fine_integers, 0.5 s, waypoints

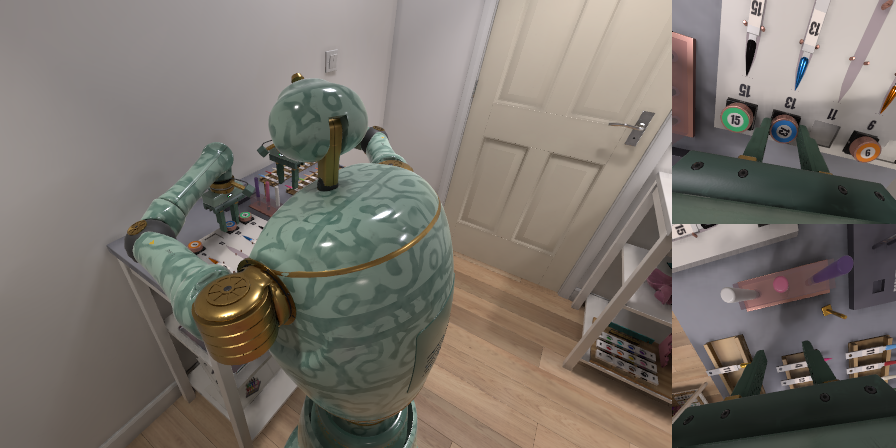R 501 -302 81, 0 1 -100, 100 -1 0, 50. L 525 -65 38, 0 0 -100, -4 100 0, 36. Base. Camera -169 420 625, 44 -68 -59, -82 -57 3
50103,-30231,8097,-22270,-22050,-58,5009,52509,-6509,3803,-605,31395,7,3601,0,0,0

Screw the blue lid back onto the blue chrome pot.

50090,-30221,8103,-22269,-22051,-57,5009,52471,-6530,3750,15302,27399,-7,2227,-3,8,-1
